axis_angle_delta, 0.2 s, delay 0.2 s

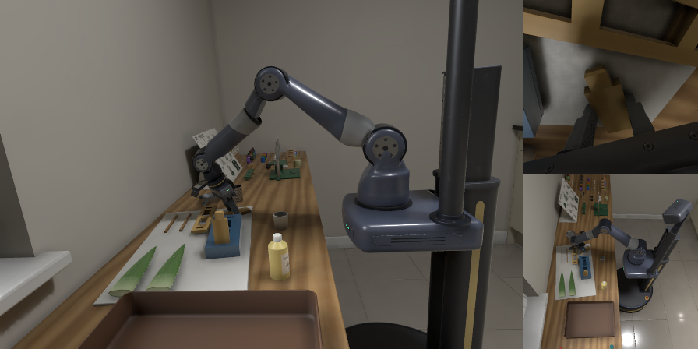R 546 -137 843, -31 -22 -92, 58 -81 -1, 39. Base. Camera 311 913 1233, 11 -97 -24, -99 -10 -8

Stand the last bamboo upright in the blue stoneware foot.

position: -0.2 0.5 2.7; rotation: 0.79 -0.41 0.46 6.3; gripper: 2.8
base: 0.0 0.0 0.0
